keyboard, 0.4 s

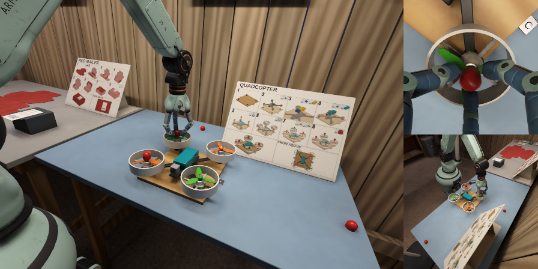R -73 314 644, 0 100 0, -97 0 23, 30, tips 0 -23 146, 20 11 146, -20 12 147. Base. Camera 406, 3 45 90, 100 -7 0

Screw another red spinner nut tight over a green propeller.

> q12 x1
